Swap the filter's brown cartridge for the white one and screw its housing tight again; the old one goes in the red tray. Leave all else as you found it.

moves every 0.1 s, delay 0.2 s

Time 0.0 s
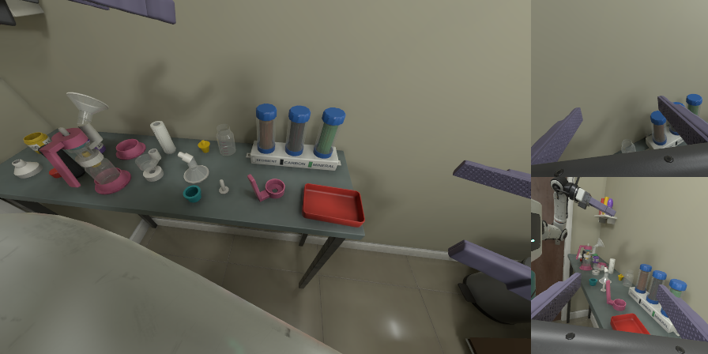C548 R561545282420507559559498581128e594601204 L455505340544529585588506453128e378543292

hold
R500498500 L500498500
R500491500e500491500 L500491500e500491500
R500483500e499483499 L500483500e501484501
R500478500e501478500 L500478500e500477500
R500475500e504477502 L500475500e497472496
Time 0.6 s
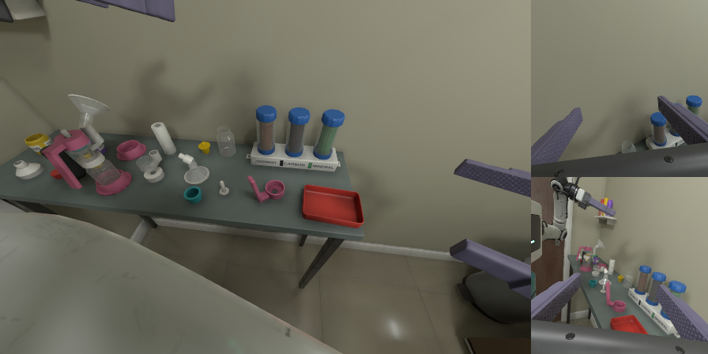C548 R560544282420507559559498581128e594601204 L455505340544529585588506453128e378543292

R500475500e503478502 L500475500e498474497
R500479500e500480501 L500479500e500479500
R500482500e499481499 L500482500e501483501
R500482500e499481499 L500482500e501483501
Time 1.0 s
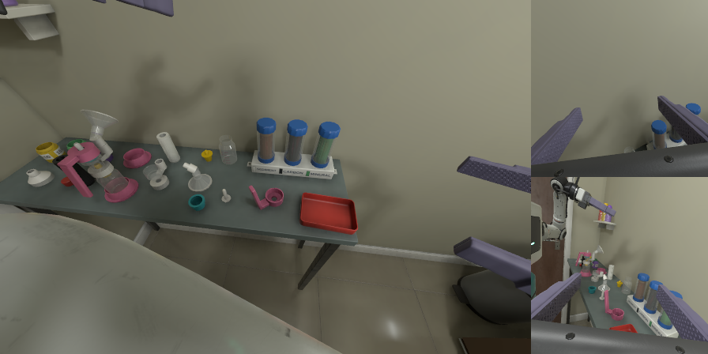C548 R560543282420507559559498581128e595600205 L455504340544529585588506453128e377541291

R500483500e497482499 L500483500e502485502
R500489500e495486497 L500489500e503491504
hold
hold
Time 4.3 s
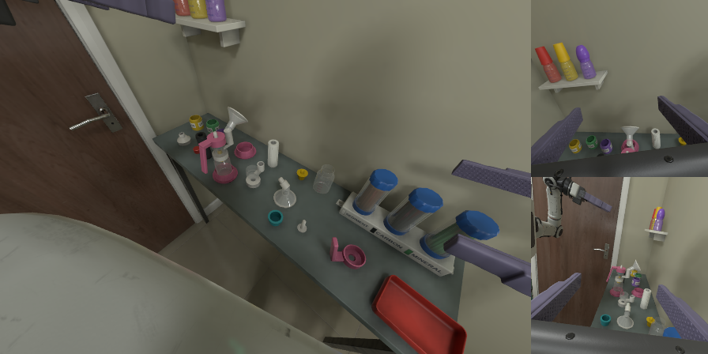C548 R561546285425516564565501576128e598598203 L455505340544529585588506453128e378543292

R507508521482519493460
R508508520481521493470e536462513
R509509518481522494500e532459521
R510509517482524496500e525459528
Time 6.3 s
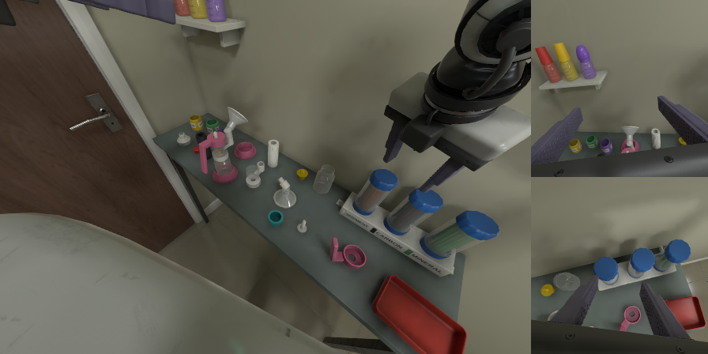C548 R571563311537591518533505406071e607514256 L455506340543529585588506453128e378543292

R502511508497529503500e479478508
R502511509498527503500e478482509
R503513510499522502500e482490508
R505514512499516502500e486497508
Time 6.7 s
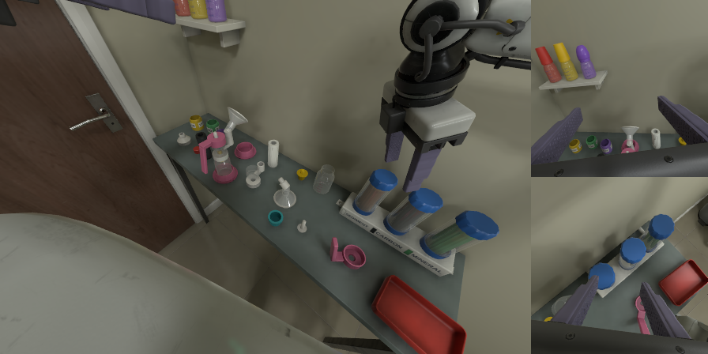C548 R572568315536593497489501401071e597504260 L455506340543529585588506453128e378543292

R508515512500509501500e493504507
R509515511e498507505
R506509507
hold
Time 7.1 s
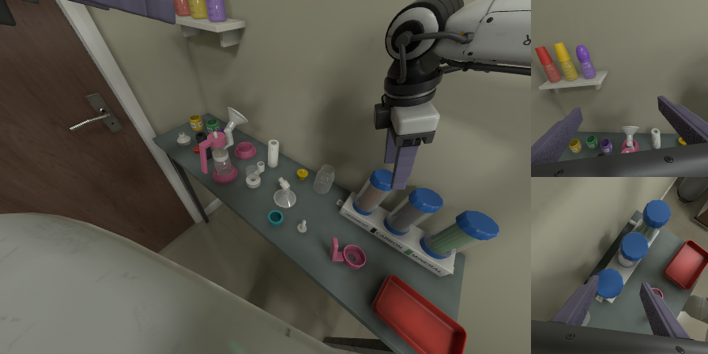C548 R576575320533594491473500404071e593505263 L455506340544529585588506453128e378543292

R500500500
R500500500500500501500
hold
R500500500500500500500
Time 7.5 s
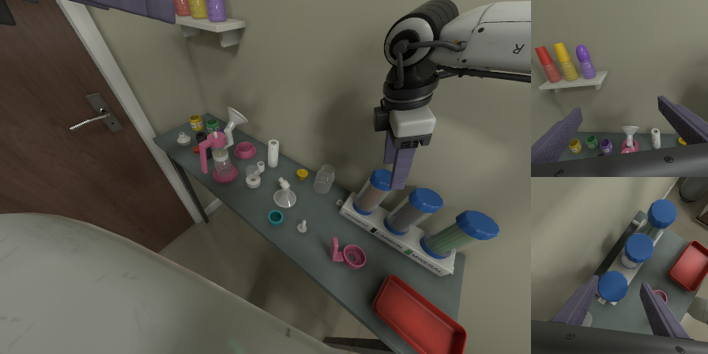C548 R576575321533594491473500404071e593506263 L455505340544529585588506453128e378543292

R500502500500502500500
R504508502500509500500
R507517504500516500500
R506524503500514500500
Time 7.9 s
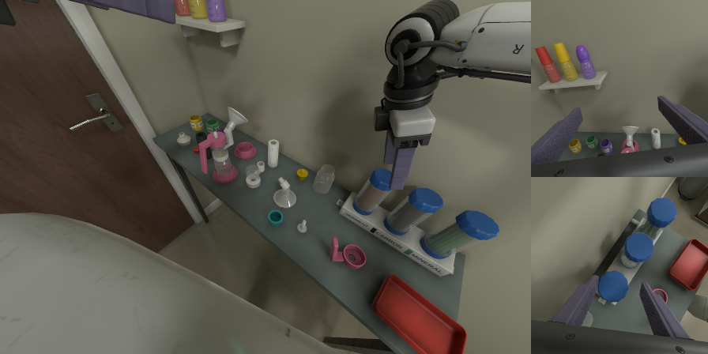C548 R577577321532594489467500406071e593507264 L455505340544529585588506453128e378543293

R503527502500508500500
R501526501500504499500
R500522500500501500460
R500512500500500500460
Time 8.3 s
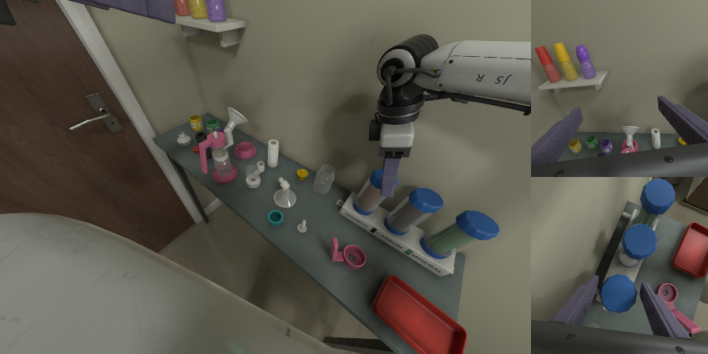C548 R578588322530594484453500412071e592513267 L455505340544529585588506453128e378543292

R501503500501500500460
R500500500501500500460
R500500499500500500490
R500500499500500500490
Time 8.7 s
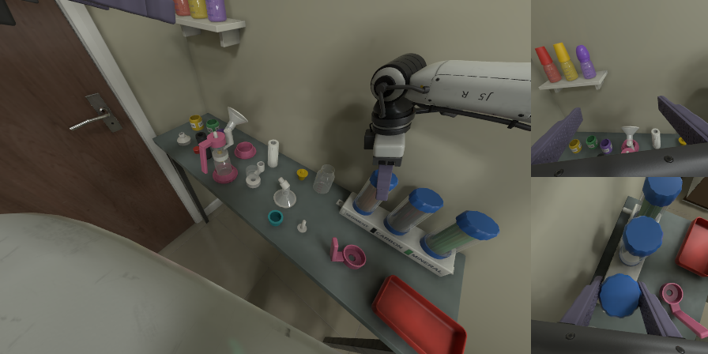C548 R579591322530594484453500412058e592515267 L455506340544529585588506453128e378543292

R500500499500500500490
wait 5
R500500500500492500500
R500500501500482500500
R501500503500468500500
R501499504500455500500
R500499504500450500500
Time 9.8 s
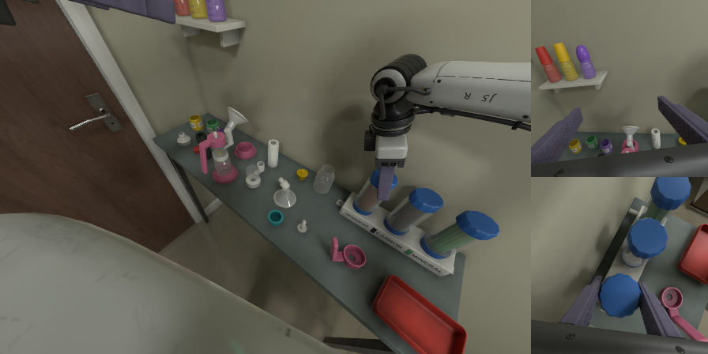C548 R579591323533594490470500405058e595513265 L455506340544529585588506453128e378543292

R499500504500451500500
R498500504500451500500
R497500503500451500500e526500475
R496500503500451500500
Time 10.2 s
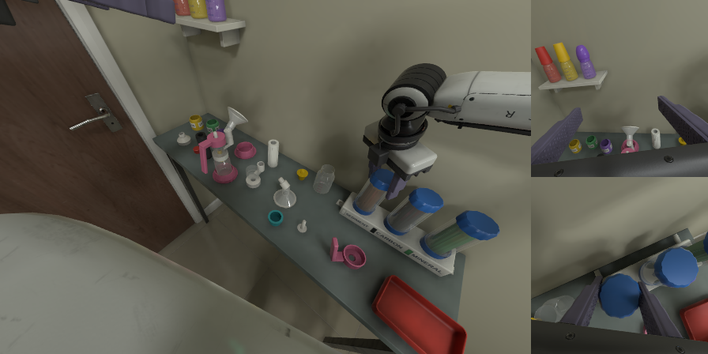C548 R579591325531594515543500410058e605512257 L455505340544529585588506453128e378543292

R496500502499450500500
R495500501499450500500
R495500500499451500500e519510478
R495500499499452500500e514510483
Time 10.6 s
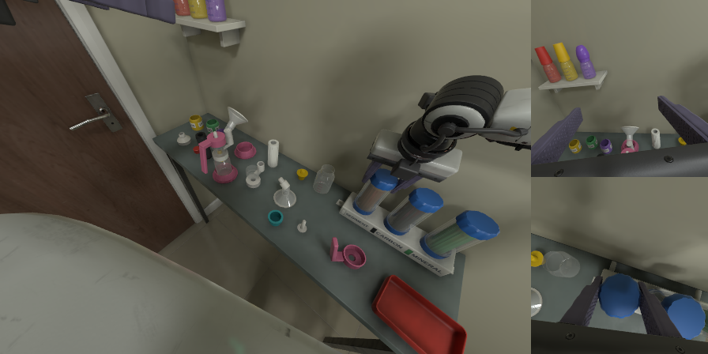C548 R577591327512594532594500465058e616515246 L455505340544529585588506453128e378543292

R496500498500454500500e511512487
R496500498500460500500
R497500497500468500514
R499500498500481500500
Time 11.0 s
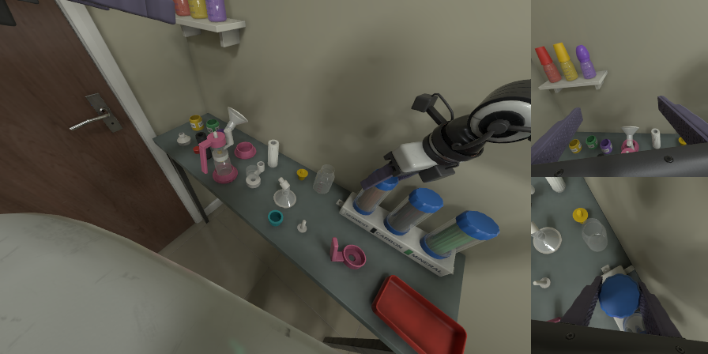C548 R575591326488594532593500535058e621520240 L455506340544529585588506453128e378543292

hold
hold
R500499500500502500500
R501500501500513500500
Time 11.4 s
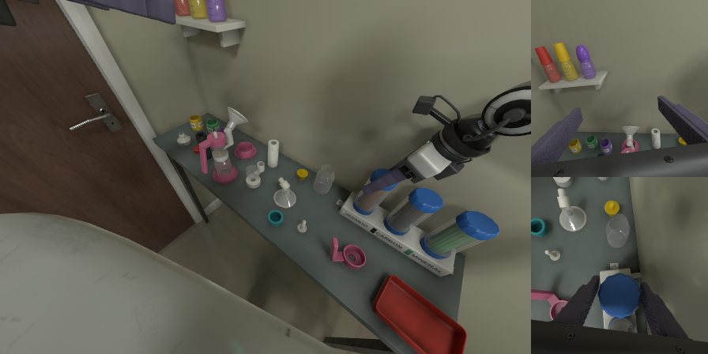C548 R574591326481594528583500557072e621522240 L455506340544529585588506453128e378543293

R502500502500527500500
R503500501500538500500
R505500501500545500500
R506500500500549500500e485483516
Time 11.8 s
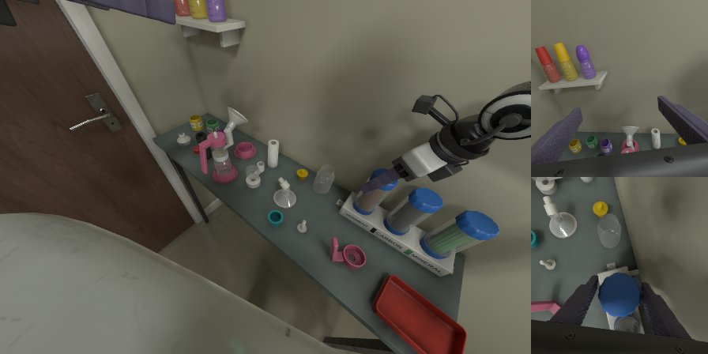C548 R575591326489594533595500531072e620519241 L455506340544529585588506453128e378543293

R505500500500552500500e480482521
R504500498500554500500
R504500497500555500500
R505500496500555500500
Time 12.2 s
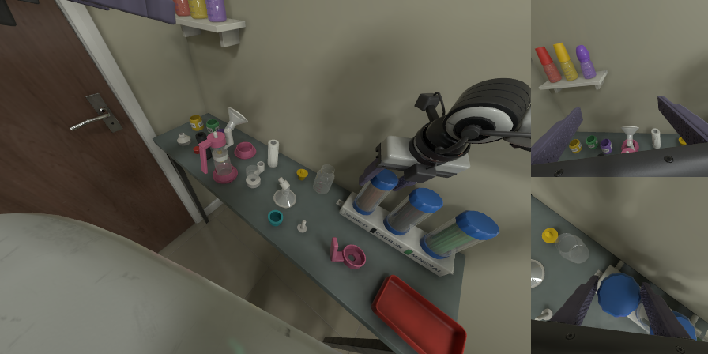C548 R577591326515594531590500457072e612512250 L455505340543529585588506453128e378543292

R503500495500556500500
R502500495500556500500e471500525
R501500495500555500500e473502522
R499500495500550500500
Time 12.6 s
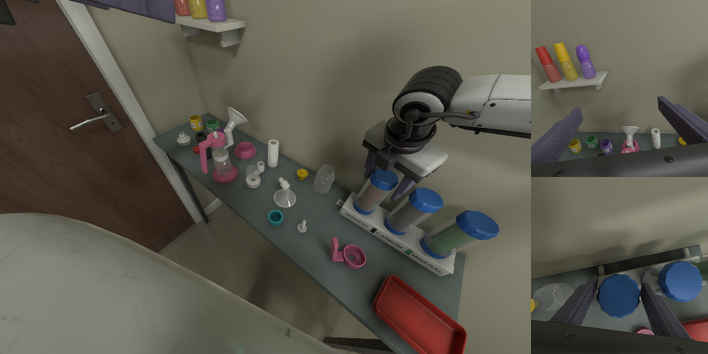C548 R579591324533594509526500404072e600511261 L455505340543529585588506453128e378543292

R499500496500541500500
R499500498501527499460
R499500499501511499460
R500500499500502500460
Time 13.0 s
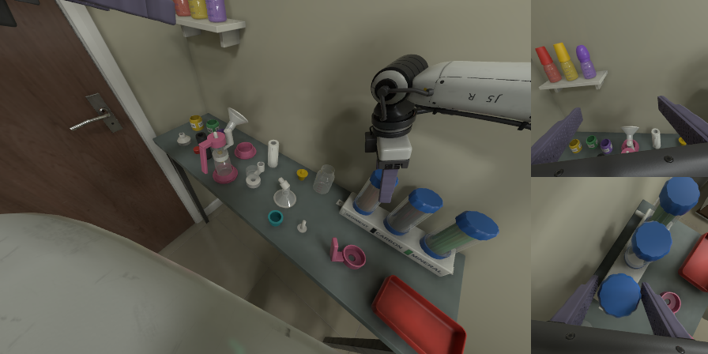C548 R579591322531594485458500409072e592514267 L455506340543529585588506453128e378544292

hold
hold
R500500499500500500460
R500500500500500500490
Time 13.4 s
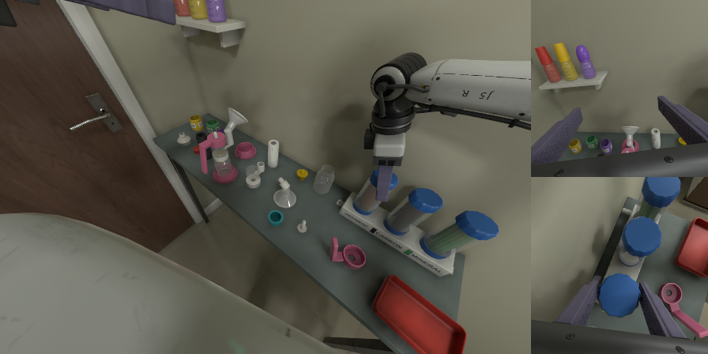C548 R578591322530594484453500412058e592514267 L455506340544529585588506453128e378544293

R500500500500500500490
R500500500500492500490
R501500501500478500500
R501500503500464500500
R501500504500453500500
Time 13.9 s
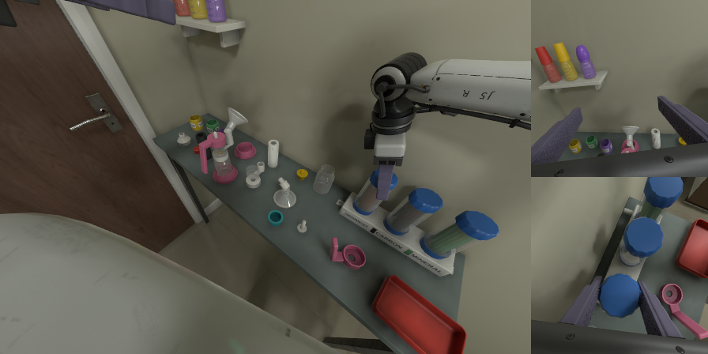C548 R579591322532594487462500408058e594513266 L455506340544529585588506453128e378544292

R500500505500447500500
R498500505500445500500
R497500504500444500500
R496500503500444500500e528502472
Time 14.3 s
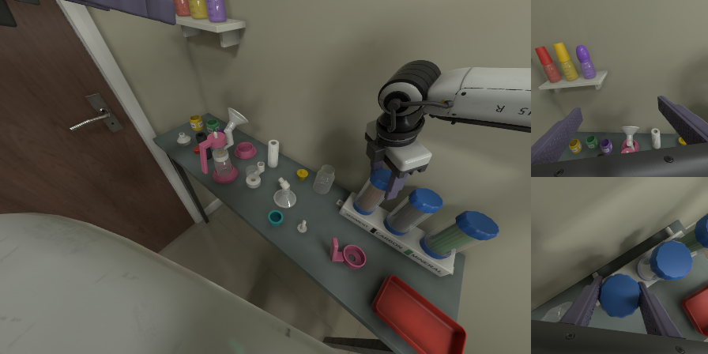C548 R579591325532594512533500406058e604512258 L455506340544529585588506453128e379544293

R495500502499445500500e527505471
R495500501499446500500e525511473
R495500500499447500500e521512476
R495500499499449500500e516512481
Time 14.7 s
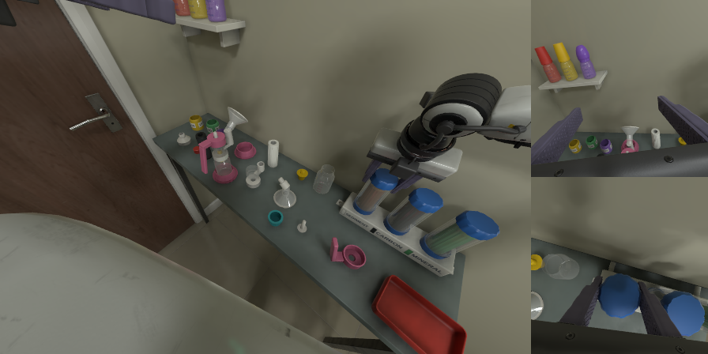C548 R577590327513594532593500462058e616514246 L455506340544529585588506453128e378543292

R495500498500452500500
R496500498500458500500
R497500497500467500500
R499500498500482500500
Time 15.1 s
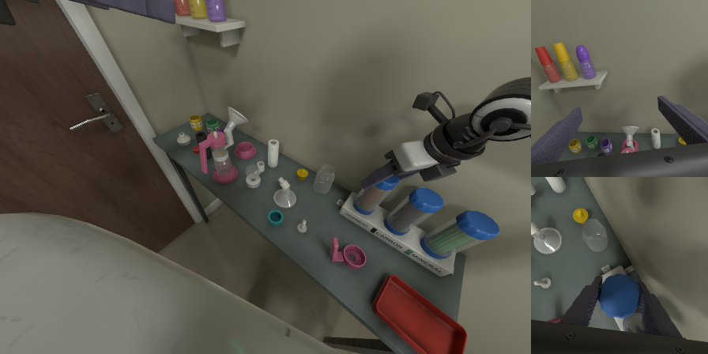C548 R575590326488594532593500536058e621520240 L455505340544529585588506453128e378543292

hold
hold
hold
R500500499500500500513
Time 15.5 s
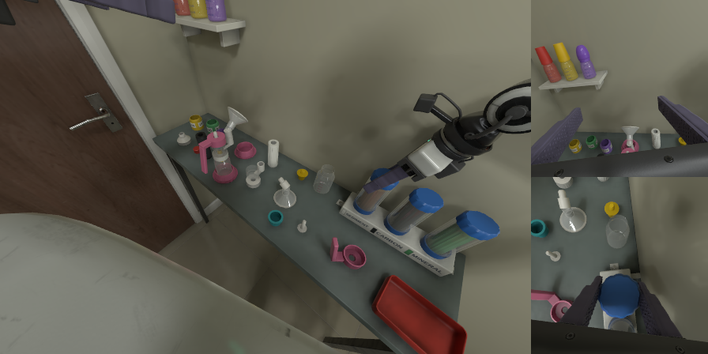C548 R574590326481594528583500556058e621521240 L455505340544529585588506453128e378543292

hold
hold
hold
R501500501500504500500
R501500501500516500500
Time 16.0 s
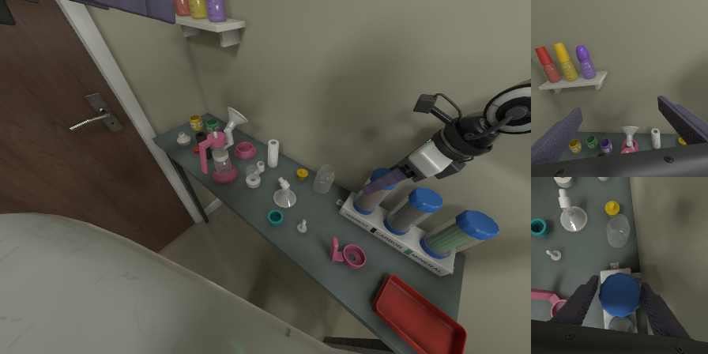C548 R574590326481594528582500557071e621521240 L455505340544529585588506453128e378543292

R502500501500529500500
R503500502500540500500
R504500501500546500500e489483511
R505500500500550500500e484483517
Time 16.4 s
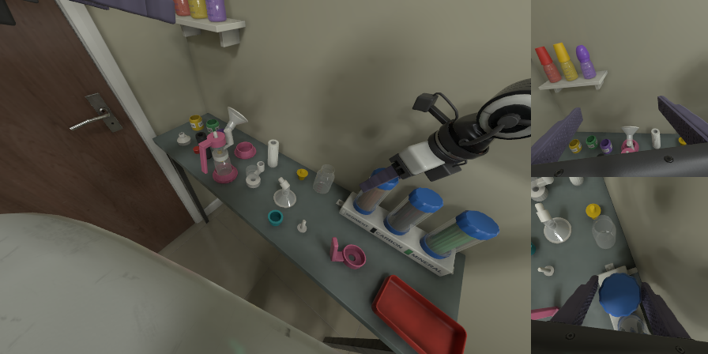C548 R575590327493594533598500519071e620518241 L455505340544529585588506453128e378543293

R506499499500552500500e480486522
R505500498500554500500e476487525
R505500497500555500500e472490528
R504500496500555500500e471495528
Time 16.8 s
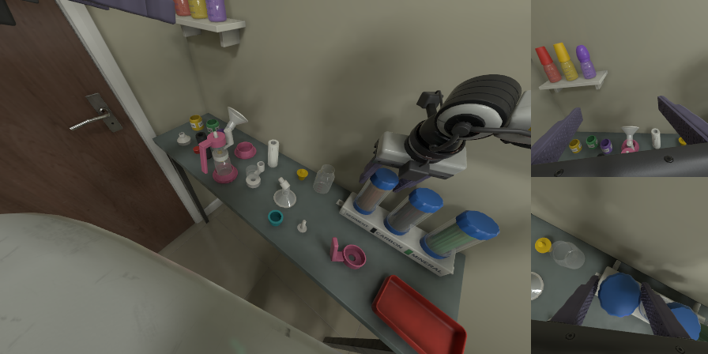C548 R577590326519594528583500444071e611511250 L455505340543529585588506453128e378543292

R503500495500556500500e471498526
R501500494500556500500
R500500495500555500500
R499501495500548500500
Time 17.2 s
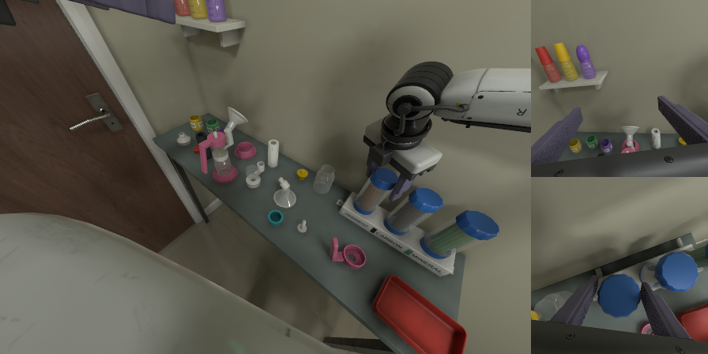C548 R579590324534594504512500401071e599510262 L455506340543529585588506453128e378543292

R499500496500539499460
R499500498500524499460
R500500499501509500460
hold
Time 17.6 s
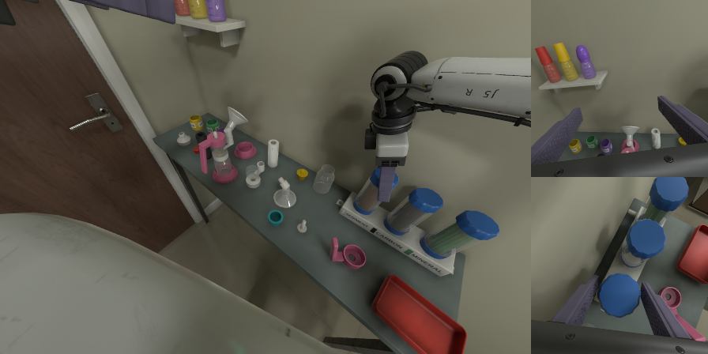C548 R578590322531594484454500411071e592514267 L455505340543529585588506453128e378543292

R500500500500499500460
R499500500499499500490
R499500500500499500490
R500500500500489500490
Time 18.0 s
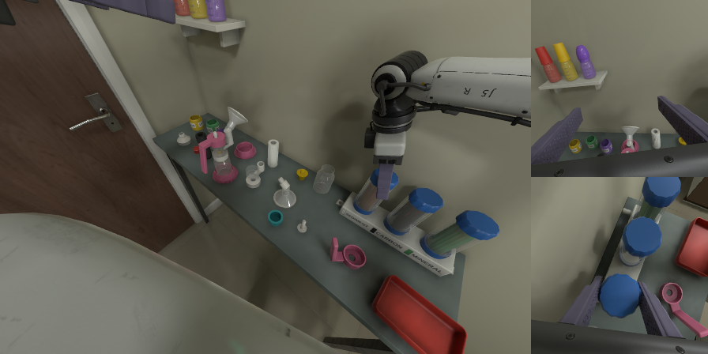C548 R578590322530594484453500412058e592514267 L455505340544529585588506453128e378543292

R500500502499476500500
R500500503499462500500
R500500504500451500500
R499500505499445500500
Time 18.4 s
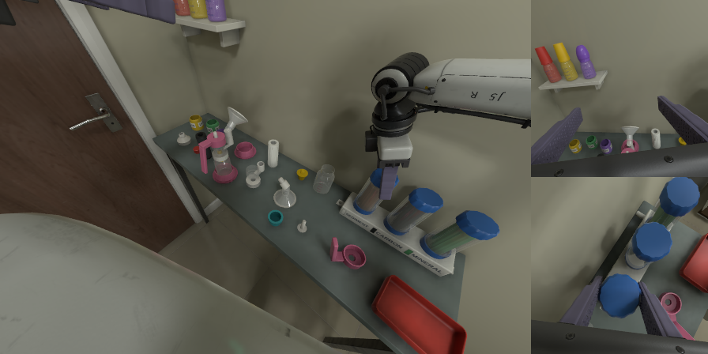C548 R579590323534594496486500401058e596512264 L455505340544529585588506453128e378543292

R498500505499444500500
R497500504499444500500e528500474
R496500503499445500500e528503472
R495500502499446500500e526507473
